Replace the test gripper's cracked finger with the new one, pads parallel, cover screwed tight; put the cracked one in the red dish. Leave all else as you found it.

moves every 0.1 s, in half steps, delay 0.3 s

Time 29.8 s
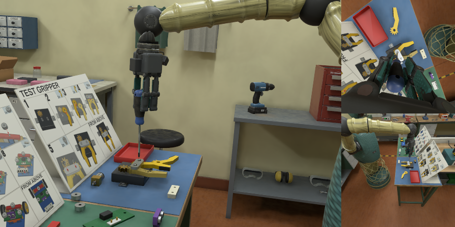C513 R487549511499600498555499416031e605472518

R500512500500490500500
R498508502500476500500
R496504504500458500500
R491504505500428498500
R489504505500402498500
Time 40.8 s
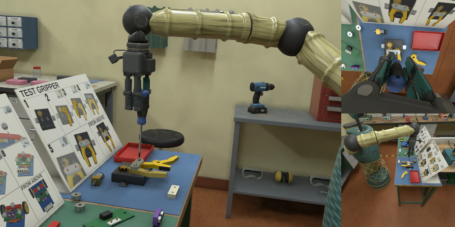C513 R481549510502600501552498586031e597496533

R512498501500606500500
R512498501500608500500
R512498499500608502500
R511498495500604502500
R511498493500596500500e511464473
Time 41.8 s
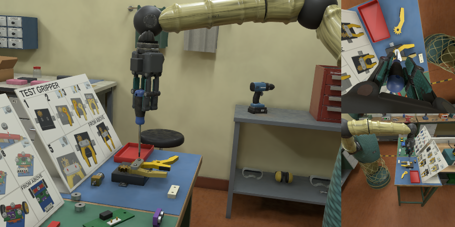C513 R487549511500600498565499424031e605475521

R500510500500496500500
R498510502500484500500
R498506504500470500500
R496504504500454500500
R493504505500426500500
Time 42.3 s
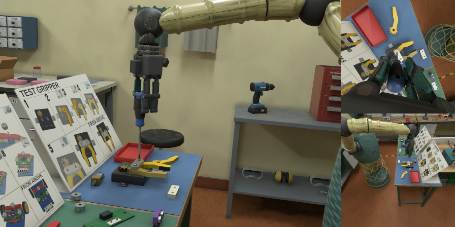C513 R487551510499600498556499417031e605473519

R489504505500400498500
R487504505498390498500
R488504503498388500500
R488504499498388500500
R488504497498388500500
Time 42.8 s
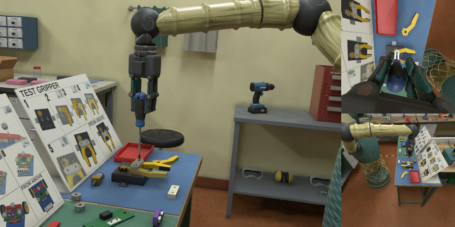C513 R485551511501600499595498468031e603480524

R489504493498388498500
R491504491498388500500
R493504489498388500500e487544523
R495504489498388498500e488544521
R497506488498390498500e490540519
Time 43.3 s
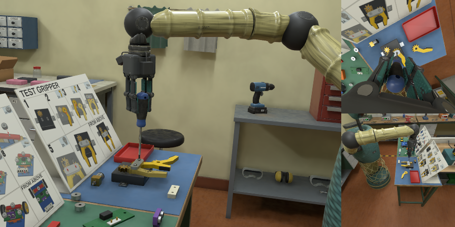C513 R482551511503600501576498565031e599491531

R499504488498390498500
R503504488498388498500
R505504490498388498500
R507504491498388498500
R509504491500388498500
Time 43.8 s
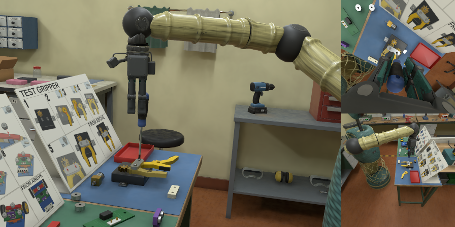C513 R481551508501600503482497598031e596500535

R511504493500390498500
R513504495500392498500e504540521
R512504499498392498500
R512504503498392498500
R512504503498396498500
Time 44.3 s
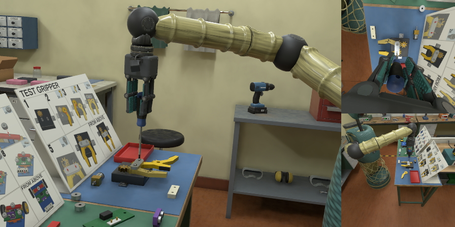C513 R483551505499600503406498535031e597508539

R510504503500412500500
R506504503500432500500
R502504502500460498500
hold
hold
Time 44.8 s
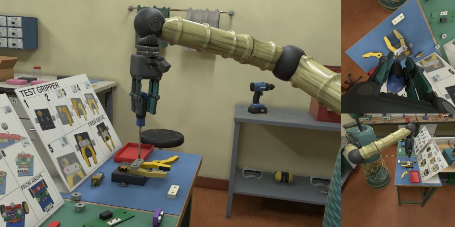C513 R486551506497600501411498454031e598516544

R500496500500506500500
R500486500498518500500
R496486498498540500500
R492492495500562500500e495484491
R490498495502582500500e495480489
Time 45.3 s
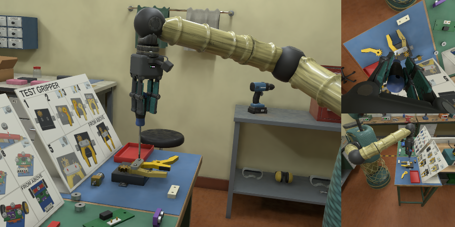C513 R487550506498600500419498442031e598517544

R488500497502596502500
R488498499500604502500
R488496501500606502500
R489500505500606500500
R491500505500608500500
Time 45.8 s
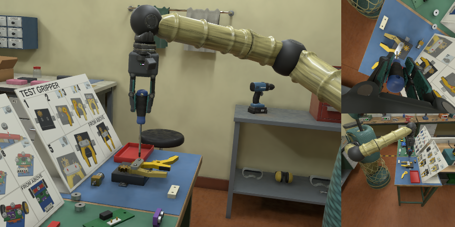C513 R485549505498600502400498499031e597512542

R491498507500608502500
R493496509500606502500e498474486
R495498510500606500500e500476486
R499500512502608500500e502472484
R501498512502608502500
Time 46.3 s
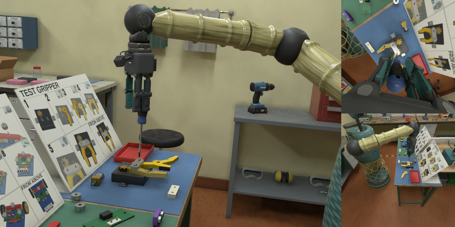C513 R482549507501600502455498589031e596503537

R503498510500608502500
R505498511500606502500
R509498509500606500500
R511498507500608500500
R511498505500608500500
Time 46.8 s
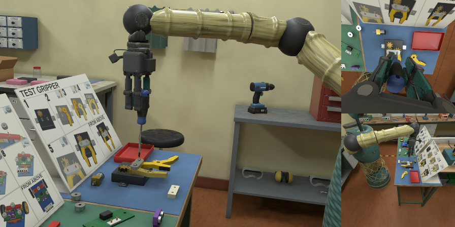C513 R482549510502600501552498585031e597496533

R512498503500606500500
R512498501500606502500
R512498499500608502500
R512498497500606500500
R511498495500596500500
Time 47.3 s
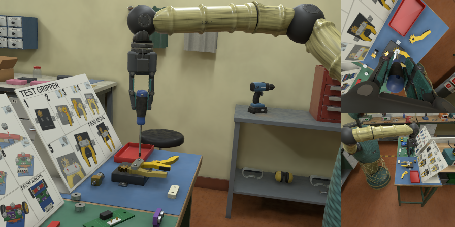C513 R484549512502600498600498502031e601486528

R507498493500582500500
R505498494500562500500e506476481
R504500496500542500500
R502504498500522500500
R500506498500508500500
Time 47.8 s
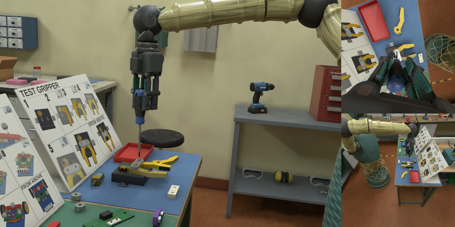C513 R487549511500600497569498428031e605474520

R500510500500496500500
R500512502500484500500
R498508504500470500500
R496504504500454498500
R491504505500426498500
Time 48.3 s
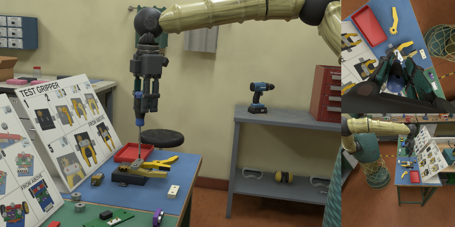C513 R487551510499600498556498417031e605473519

R489504505500400498500
R489504505498390500500
R488504503498388500500
R488504499498388500500
R489504495500388498500
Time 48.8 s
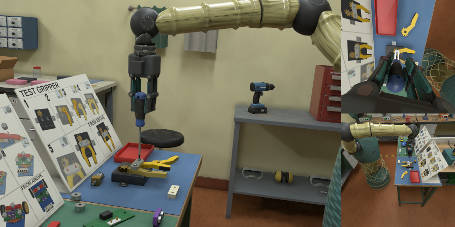C513 R485551511502600499595498468031e603480524

R489504493498388498500
R491504493498388498500
R493504491498390500500e487546523
R495504489498390500500
R497504488498388498500
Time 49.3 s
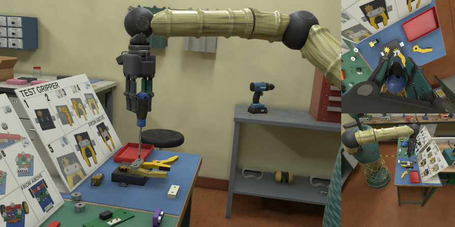C513 R482551511503600501575498566031e599491530

R500504486500388498500
R503504488500388498500
R505504490498388498500
R507504493498388498500
R509504491500388498500e500538520
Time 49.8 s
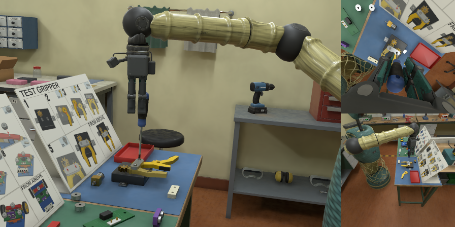C513 R481551507501600503482497598031e596500535

R511504493500390498500
R510504497498392498500
R512504499498392498500
R512504501500392500500
R512504503500396500500
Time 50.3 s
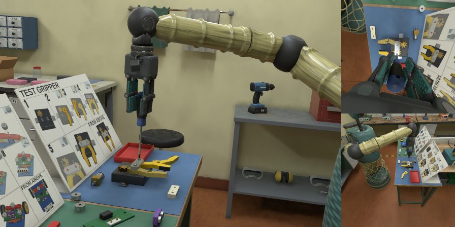C513 R483551505498600503406498535031e597509540

R508504503500412498500e502534514
R506504503500432498500
R502504502500460498500
hold
hold
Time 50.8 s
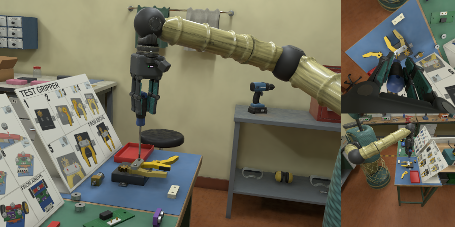C513 R486550506497600501411498454031e598516544

R500496500500508500500
R498486498500518500500
R496486498500540500500
R492492495500562500500
R490498495500582500500
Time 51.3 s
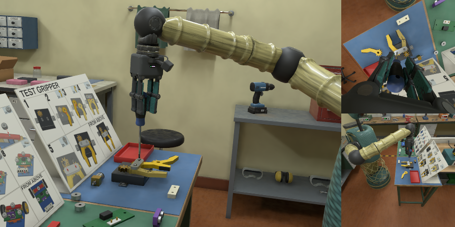C513 R487550506497600500418498443031e598518544

R488500497500596502500
R488498499500602502500
R488498501500606502500
R490498503500606500500e494476485
R491498507500606500500
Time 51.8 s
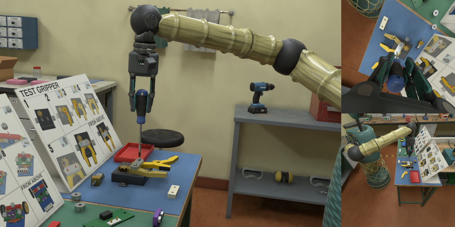C513 R484549505498600502400498509031e597511541

R491500509500608502500
R493498509502608502500
R497498510500608500500
R497498512500606500500
R501498512500606500500
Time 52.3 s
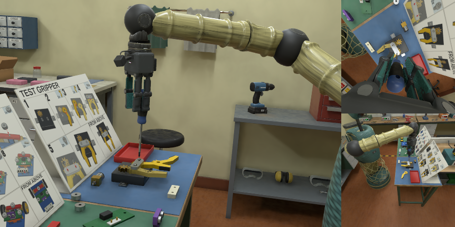C513 R482549507500600502455498589031e596504537

R505498511500608502500
R505498511502608502500
R507498511500608500500
R509498507500606500500
R511498505500606500500e516468486
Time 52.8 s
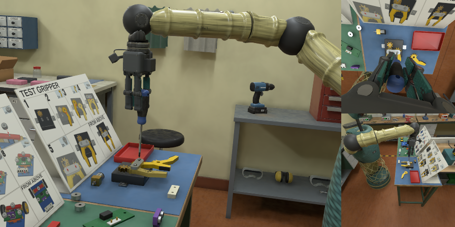C513 R481549510502600501543498590031e597495533

R514498502500608502500e518466484
R514500502500608502500e518462480
R512496499500608500500
R511496495500604500500
R509498493500594500500
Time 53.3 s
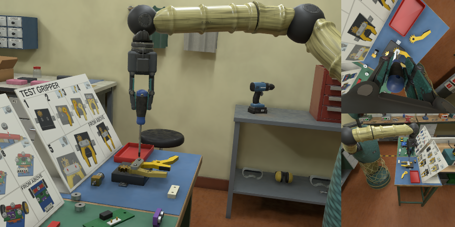C513 R484549512502600498600498502031e601486528

R509500495500582500500
R506500497500562500500
R504500496500542500500
R502502496500524500500
R500506498
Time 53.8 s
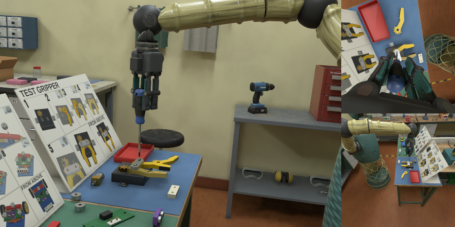C513 R487549511500600497565498424031e605474520

R500510500500496500500
R498512502500484500500
R498508502500470500500
R496504504500454500500
R493504505500426498500
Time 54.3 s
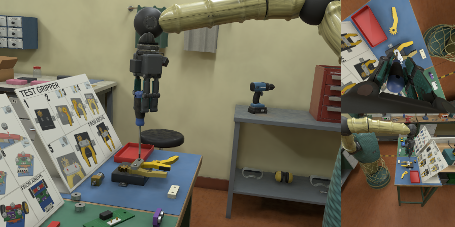C513 R487551510500600498556498417031e605472518

R489504507498402498500
R489504505498394500500
R490504501498392500500
R488504499500390500500
R488504497498390498500e483550528
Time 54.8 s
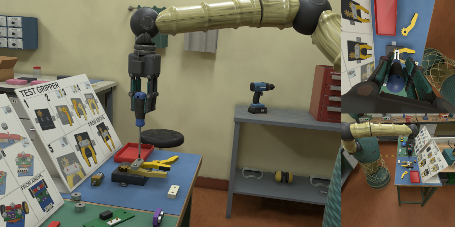C513 R485551511502600498594498467031e603479524

R489504495498390498500e483550526
R491504493498390500500
R493504491498390500500
R495504489498392498500
R497504488498392498500
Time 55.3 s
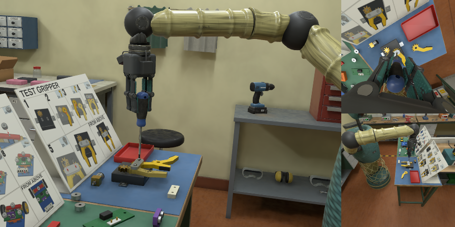C513 R482550511503600501584497554031e599491531

R499506488498390498500
R501506488498390498500
R503506490498392498500
R505506490498390498500
R509504491500390500500e502540522
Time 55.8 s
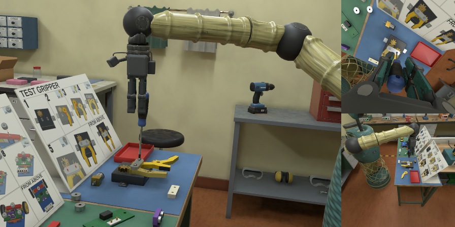C513 R481550508501600503488497599031e596499535

R511504493500392500500
R511504495498392498500
R510504497500396498500
R508506499500416498500
R506504501500440500500
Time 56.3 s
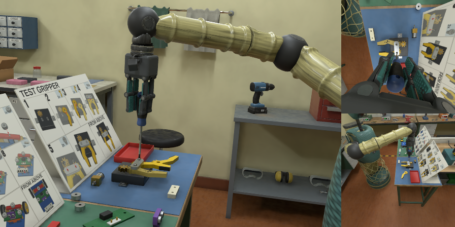C513 R483550505498600503410497543031e597508539

R504504500498470500500
R500506500500490500500
hold
hold
R500494500
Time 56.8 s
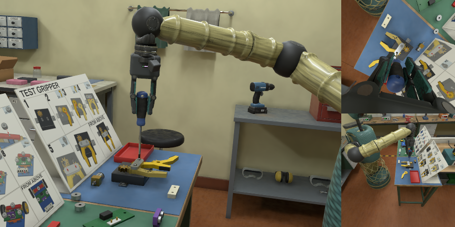C513 R485550505497600501401497488031e598513542

R500486498498504500500
R495484489500530500500
R488490477500558500500
R481496468500580500500e480476478
R481498470500596500500e479472476
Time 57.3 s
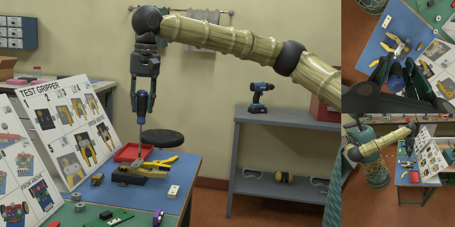C513 R485549505498600501401498489031e598512542

R483498474500602502500e483466474
R484496478500602502500e487464472
R488496485500602502500e489464473
R490498495500604500500e494468477
R493498505500608500500
